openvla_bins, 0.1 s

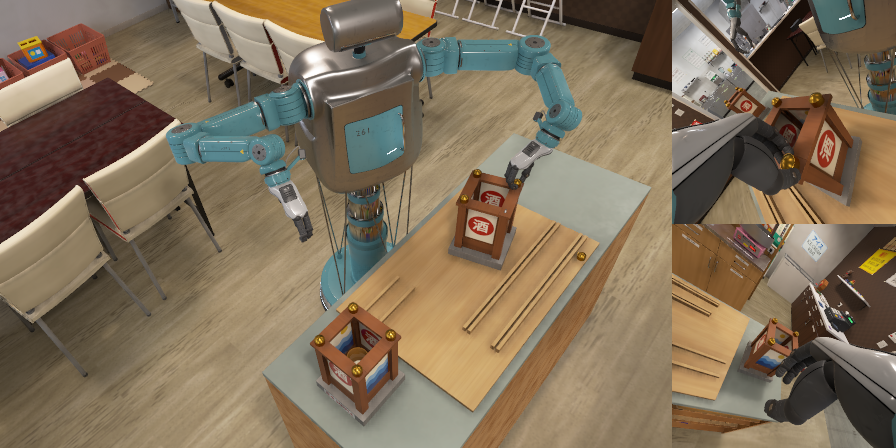R -89 13 1303, 10 68 72, 42 63 -65, 35, tips 15 22 124, 24 72 125, 7 71 125. L 535 -125 1491, 10 68 73, 87 -41 27, 18, tips 16 -31 124, 23 -65 125, 6 -64 125. Base. Camera 2101, -10 -68 -73

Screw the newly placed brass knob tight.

128 128 128 128 128 128 92 128 128 128 128 128 128 128 128 128 128 129 127 132 157 159 9 128 128 128 128 128 128 128 128 128 128 128 128
